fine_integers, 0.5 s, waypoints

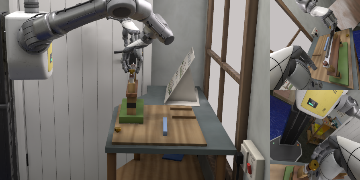R 490 -109 257, 1 0 -100, -79 61 0, 33, tips 15 26 134, 25 75 135, 6 75 135, -11 76 131. L 525 201 306, 0 0 -100, -50 87 0, 20, tips 14 -26 134, 16 -76 135, 7 -47 80, -11 -43 71. Camera 232 -1849 609, 15 96 -25, 99 -15 1
48968,-10890,25725,-13883,28091,16,3279,1456,2602,13381,2520,7491,13543,625,7512,13506,-1094,7617,13094,52489,20125,30557,-8126,30343,4,2005,1450,-2560,13375,1637,-7646,13507,697,-4725,7977,-1064,-4326,7131

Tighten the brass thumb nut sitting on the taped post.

48951,-10758,25752,-26281,17158,-18,3271,1429,2654,13383,2519,7482,13543,623,7502,13506,-1091,7537,13088,52455,20144,30564,-8123,30351,-17,2030,1474,-2624,13376,1621,-7605,13504,692,-4738,8001,-1066,-4326,7140
